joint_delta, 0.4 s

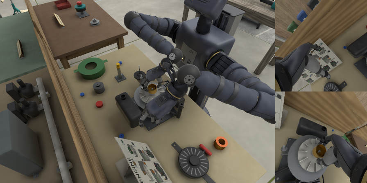R joints 116 0 -95 112 84 -99 130, 392 69 949, 0 0 -100, 94 -33 0, 52, tips 8 14 124, 27 79 125, 6 83 126, -10 42 56, -22 42 51. L joints 132 64 -105 108 89 -78 42, 520 300 1073, 0 0 -100, -100 3 0, 96, tips 15 12 123, 23 -106 124, 6 -106 125, -10 -40 66, -21 -39 60. Torso joints 571. Base. Camera 712 588 1639, -26 -59 -76, -89 45 -4

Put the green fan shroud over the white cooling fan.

R501500501498501499500507t506495500i497504500m500501500r500499507l500498506 Lt500500500i499500500m500500500r500500499l500500500 B500500500
